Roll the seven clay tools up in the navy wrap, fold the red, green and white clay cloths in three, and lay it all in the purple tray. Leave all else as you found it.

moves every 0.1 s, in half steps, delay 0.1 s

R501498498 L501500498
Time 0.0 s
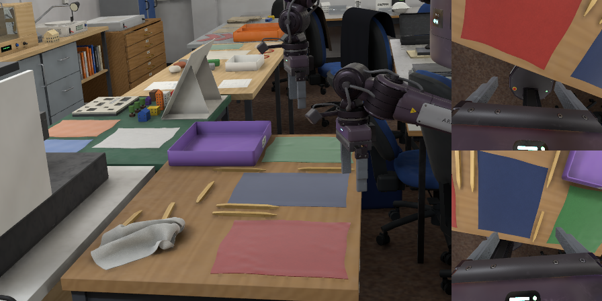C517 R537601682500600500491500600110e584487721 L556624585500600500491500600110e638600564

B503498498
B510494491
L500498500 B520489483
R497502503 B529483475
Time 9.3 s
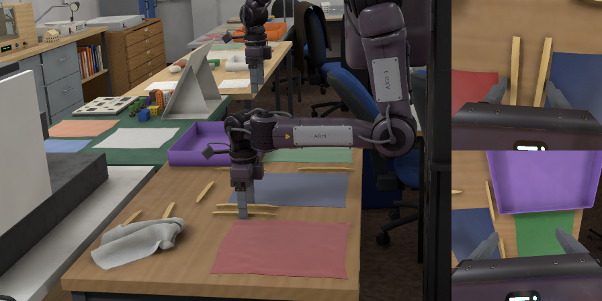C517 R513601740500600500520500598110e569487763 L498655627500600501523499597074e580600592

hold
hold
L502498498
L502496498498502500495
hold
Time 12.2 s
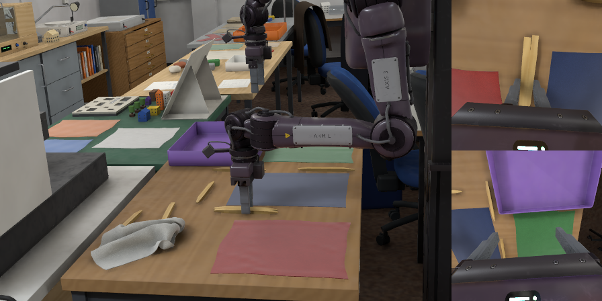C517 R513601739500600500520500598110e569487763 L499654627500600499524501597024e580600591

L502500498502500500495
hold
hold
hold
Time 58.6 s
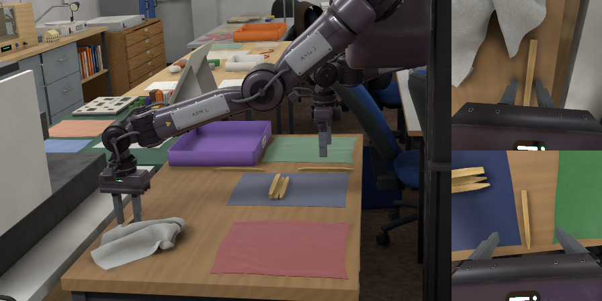C517 R557640695500600500524500597096e643578721 L427654619500600501404500528034e513572603

R504520499500500500460
R504522499500500500460
R504524499500502500460 L502498500
R504526499 L502498500500502500500
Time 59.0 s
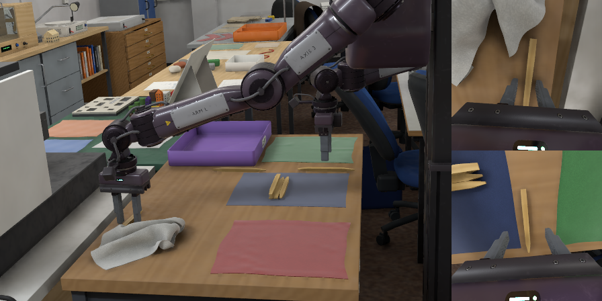C517 R557645695500600500525500597070e643578719 L427654619500600500404500528034e512572604

R502526500
R502526498
R502524500
R502520500
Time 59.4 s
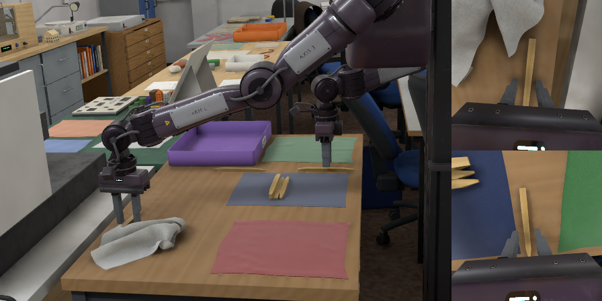C517 R557651695500600500525500597030e643579716 L427654619500600500404500529034e512571604

R502516500
R500508500
R502504500
hold
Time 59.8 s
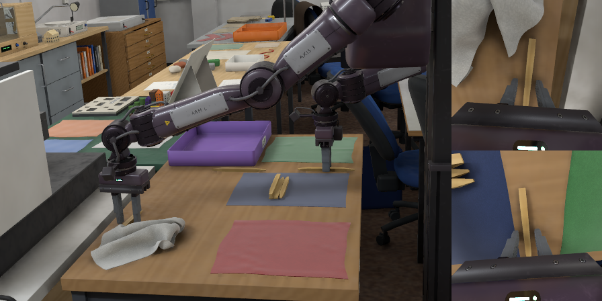C517 R557654695500600500525500597030e643579715 L427654619500600500404500529034e512571604

hold
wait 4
L502498502
hold
hold
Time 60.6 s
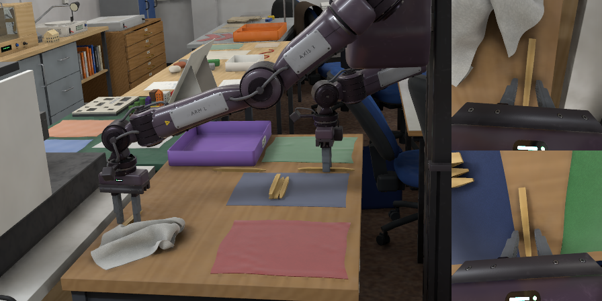C517 R557654695500600500525500597030e643579715 L426654619500600500404500529034e512571604

hold
R500500500500500500495 L504498499500500500495
hold
R502498500
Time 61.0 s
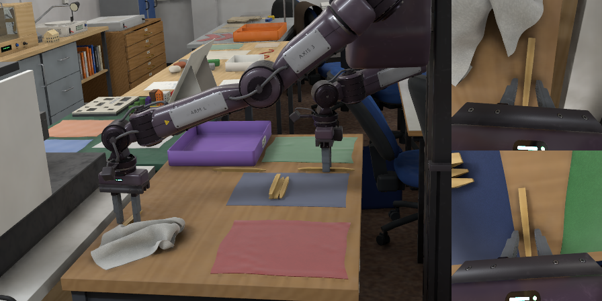C517 R557654695500600500525500597030e643580715 L426654619500600500404500529034e511571604

hold
R502500500500500500495 L504496499500500500495
R502500498
R502498498500500500495 L504498497500500502495
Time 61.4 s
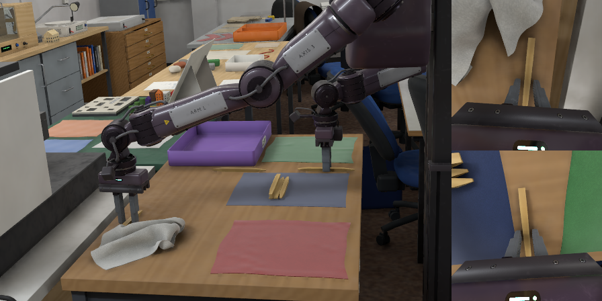C517 R557654695501600500525500597021e643579715 L426654619500600500404500529024e511571604

R502498500
R502500500500500500495 L504498499500500500495
R502500500
R502500500500500500497 L504496499500500500496
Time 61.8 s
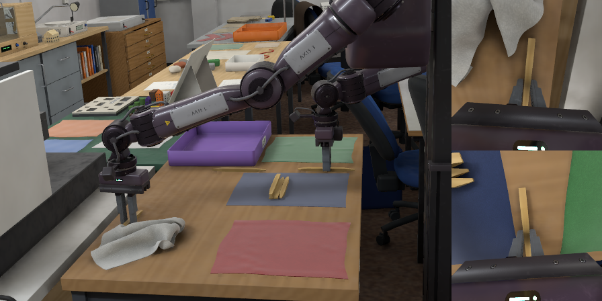C517 R557654695501600500525500597012e643580715 L427654619500600500404500529014e512571604

hold
R502500500500500502497 L504498499500500500497
L502498500
L502498500500500500497
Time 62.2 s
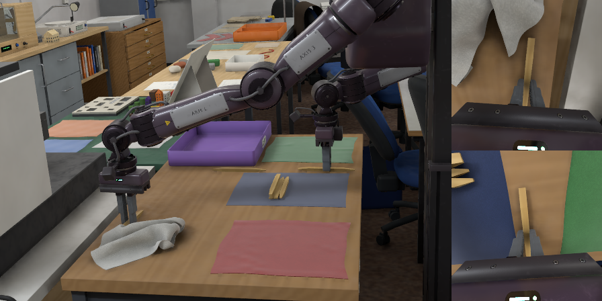C517 R557654695500600500525500597011e643579715 L427654619500600500404500529011e512571604

hold
hold
R502496500 L504496499
R502488500 L506492501
R500474498500502500500 L507482503
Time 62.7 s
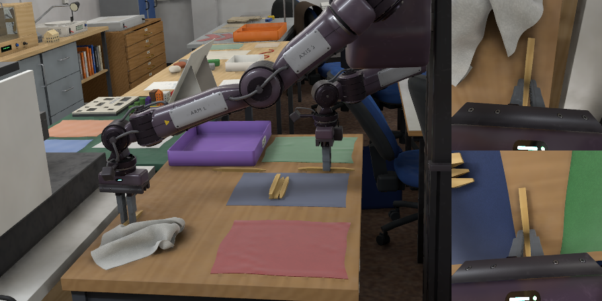C517 R557653695500600500525500597011e643579716 L427654619500600500404500529011e512572604

R497464495500506500500 L509474504
R490464490500514500500 L513468505
R483472485500522500500 L517466505
R478484480500528500500 L525472501500498500500
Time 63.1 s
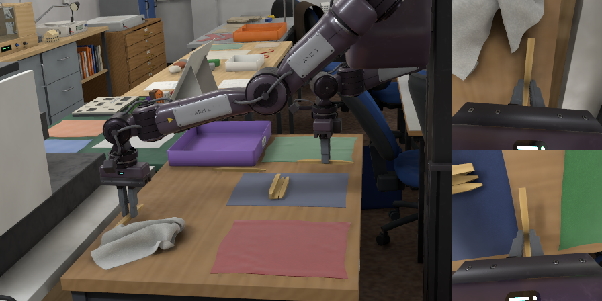C517 R555646693500600500533500595011e639581721 L428648620500600500404500529011e517577604

R475490476500532500500 L534478497
R475494476500534500500 L542486494500498500500
R475496476500534500500 L545490491500498500500
R474494475498534500500 L547494489500498500500
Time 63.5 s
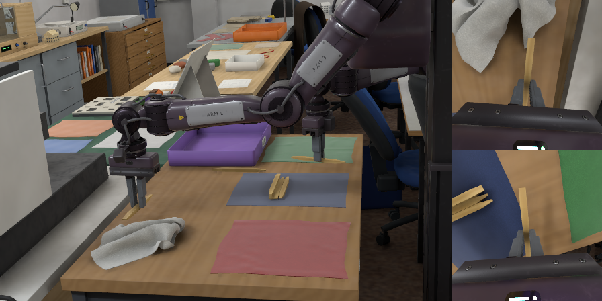C517 R550644688500600500555500584011e630586725 L436644620500600500404500527011e526586602

R474494475498534500500 L547494489500496500500
R475496476500532500500 L547494491
R473496477500532500500 L547494491500498498500
R473494477500534500500 L547496491500498498500
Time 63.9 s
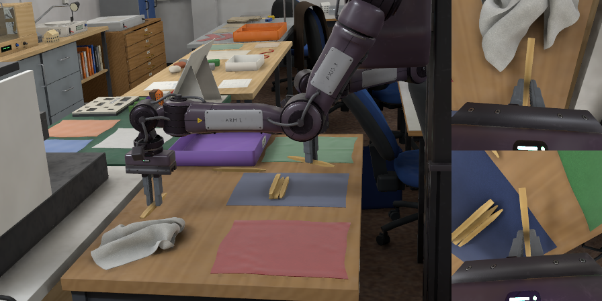C517 R544643684500600500572500569011e623590725 L445643618499600500403499526011e534591600

R473494477500534500500 L547494491500496500500
R475496476500534500500 L547494491500496500500
R474494475500534502500 L547494491
R475494476500534502500 L549494490500498498500
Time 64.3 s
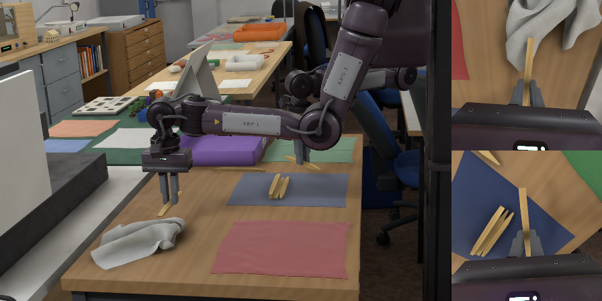C517 R537643678501600500589500545011e611595724 L456642616500600500403500523011e545596596

R475494476498534500500 L547494491500496500500e542512494
R475496476498532500500 L547494491e542512496
R475496476500532500500 L545494489500498500500
R473496475500534500500 L539496492500498498500
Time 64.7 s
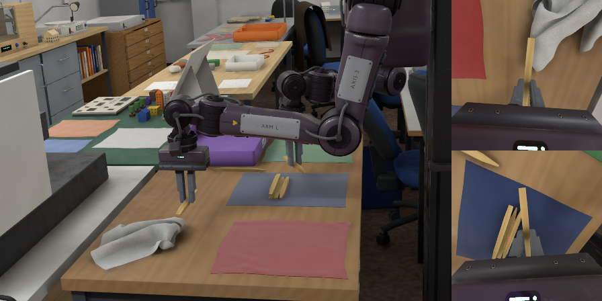C517 R531642673500600500598500520011e603597722 L466640614499600500402499521011e555599594

R473500475500534500500 L531496494500498498500
R475502476500532500500 L520496496
R477502476500532500500 L512498498
R480504480500528500500
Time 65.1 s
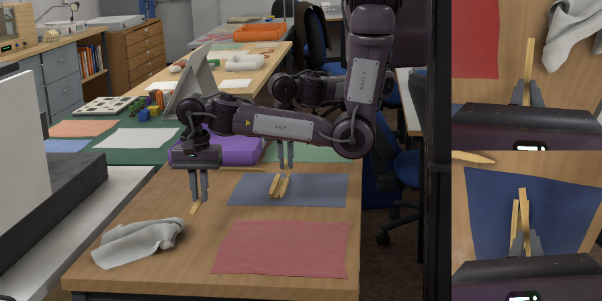C517 R526642668500600500600500498011e596599719 L471640612500600500402500520011e559600593

R483510485500522500500
R490518490498512502500
R497524496500506502500
R502522500500502500500
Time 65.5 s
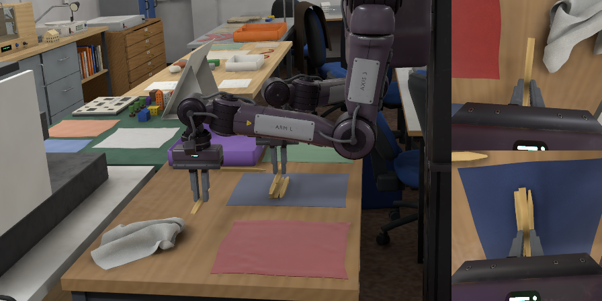C517 R521645664500600500598500481011e592600714 L472640612500600500402500520011e559600593

R502518500
R502512502
R502506502
hold
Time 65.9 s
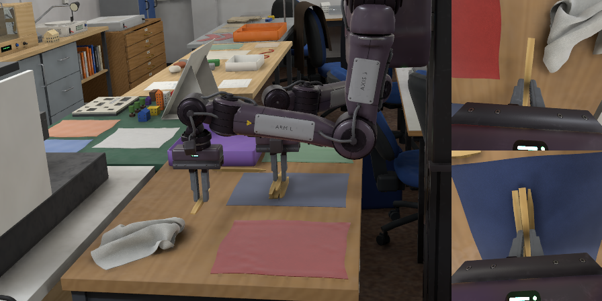C517 R521649664500600500598500480011e594600713 L472640612500600500402500520011e559600593

hold
R502498500
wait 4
L500500502
hold
hold
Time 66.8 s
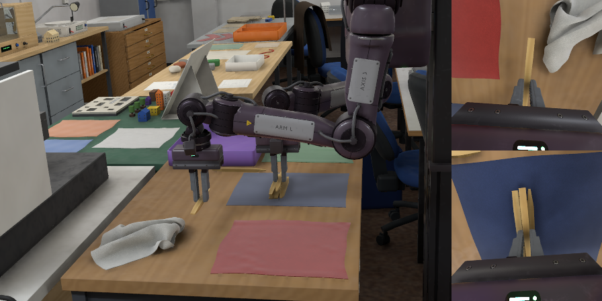C517 R521649664500600500598500480011e594600713 L472640612500600500402500520011e559600593

hold
R502498500500500500519
hold
hold
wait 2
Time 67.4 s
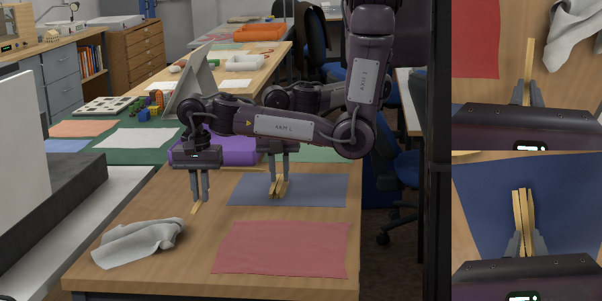C517 R521649664500600500598500480030e594600713 L472640613500600500402500520011e559600593

hold
hold
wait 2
Re509500494
Re516500491
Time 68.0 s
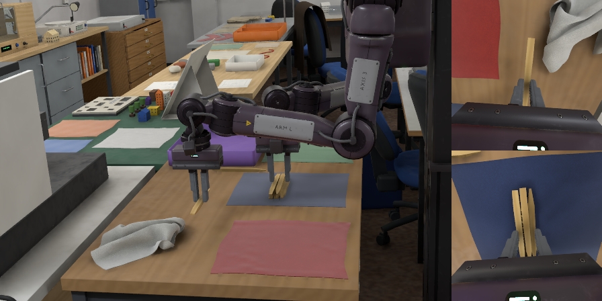C517 R521649664500600500598500480030e594600713 L472640612500600500402500520011e559600593

hold
Re515500491
R502496502
R502488502
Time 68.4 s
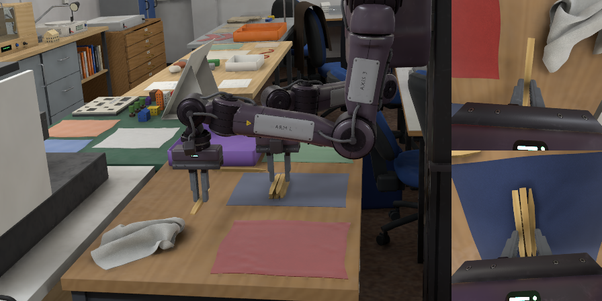C517 R521649664500600500598500480030e597600711 L472640612500600500402500520011e559600593

R500474508500498500500
R499464515500494500500e500500502
R496468529500486500500
R490476543500478500500
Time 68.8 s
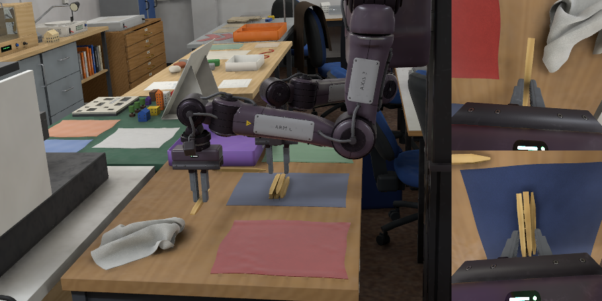C517 R521642668500600500599500486030e598600712 L472640612500600500402500520011e559600593

R486486554500470500500
R484492560500466500500
R482496565500466500500
R482498565500466502500
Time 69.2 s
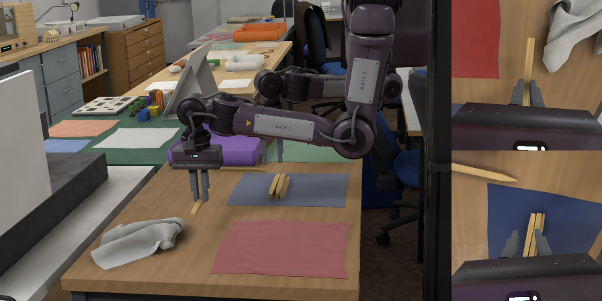C517 R517640679500600499600500507030e600600710 L472640613500600500402500520011e559600593

R484498562500466502500 L504498501
R484498562502466500500 L507498505
R484498562502466500500 L519498514
R481498559500466500500 L532500526
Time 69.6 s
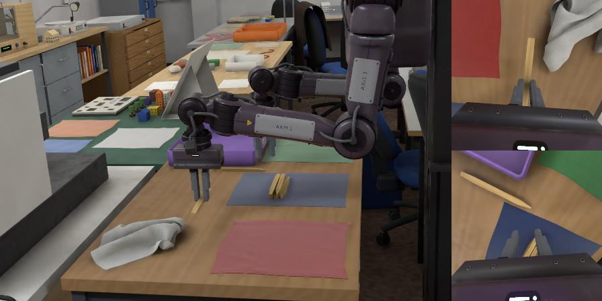C517 R513640693500600500594500533030e602600707 L473640613500600500402500520011e559600593

R480498545500466500500 L545500542
R482500532500466502500 L555498552
R482502520500466502500 L562498557
R480502510500466500500 L563500559
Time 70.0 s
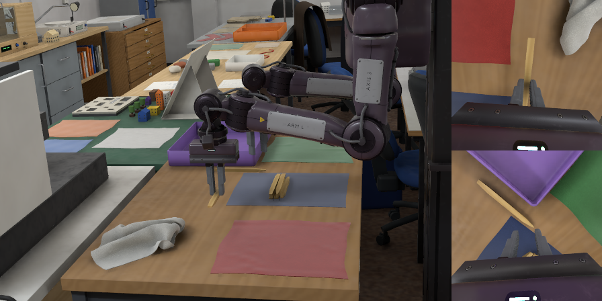C517 R509640702500600499582500557030e599600703 L483640623500600499402500520011e565600591

R479504506500466500500 L563500559
R481504506500466500500 L563500559
R481504508500466500500 L563500561
R481502506500466502500 L563498561
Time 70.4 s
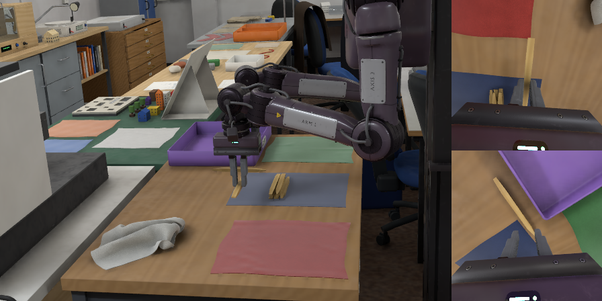C517 R503642704501600499562500579030e592600701 L498640638500600499402500520011e571600587

R479502506500468502500 L565500558
R481504506500466500500 L565500558
R481504506500466500500 L563500559
R481506506500470500500 L561500559
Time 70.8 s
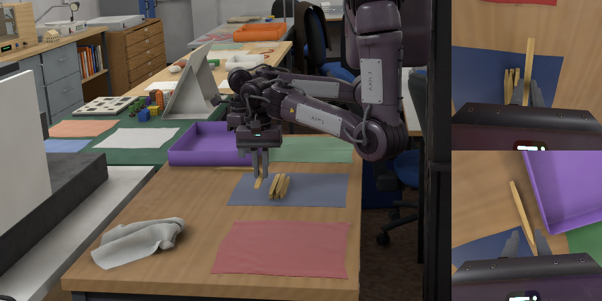C517 R498643705500600499540500592030e588600700 L512640652500600499402500520011e571600585

R485512505500474500500 L558502556
R491520504500480502500 L553504549
R495530503500488502500 L542510536
R500534502 L527516523
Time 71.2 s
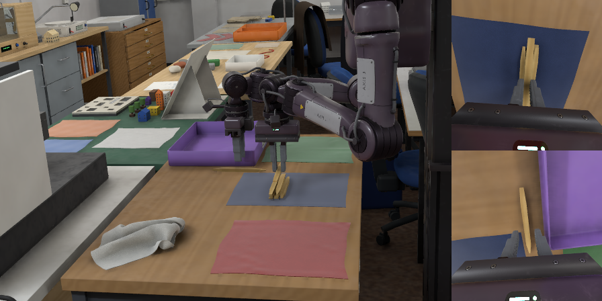C517 R496647706500600499525501597030e585600700 L523642662500600499402500520011e568600586

R500532500 L512522510
R502528498 L505526503
R502518498 L502524500
R502508500 L502518498
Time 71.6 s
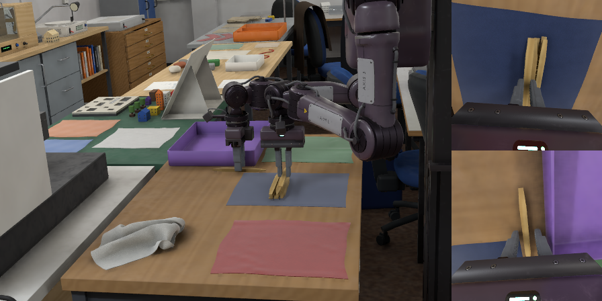C517 R495654706500600499525501597030e586600702 L525647664500600499402500520011e569600587

L502510498
L502504500
L502502500
hold
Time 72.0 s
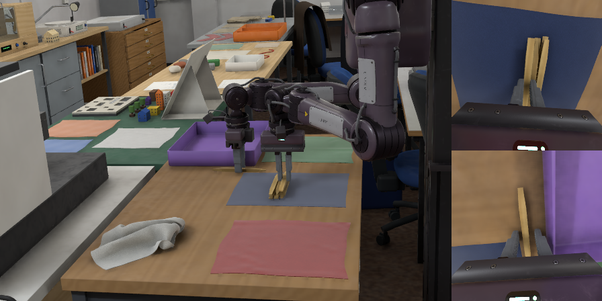C517 R495654707500600499525501597030e586600702 L525649664500600500402500520011e570600587

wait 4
L502498498
hold
hold
hold
R502498498500500500495 L502500498500500500529
hold
hold
L502498500
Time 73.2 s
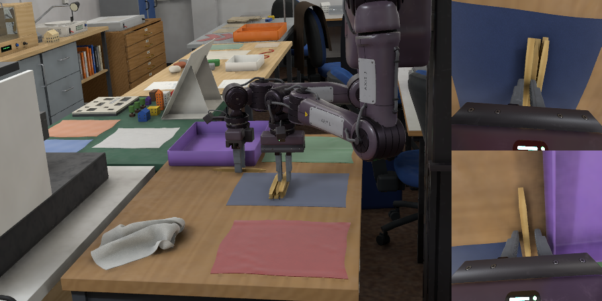C517 R495654706500600499525501597030e586600702 L525649664500600500402500520011e570600586

hold
R502500500500500500495
hold
R502498500500500500495
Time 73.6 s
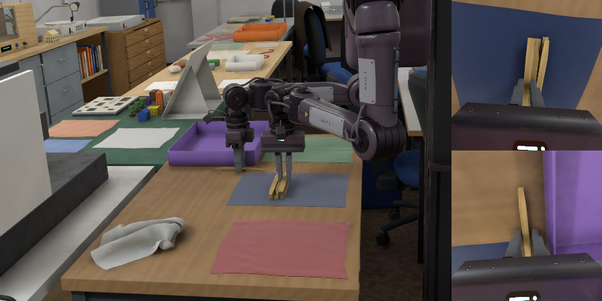C517 R496654706500600499525501597020e586600702 L525649664500600499402500520011e570600586

hold
R500498498500500500495
hold
R502498500502500500497
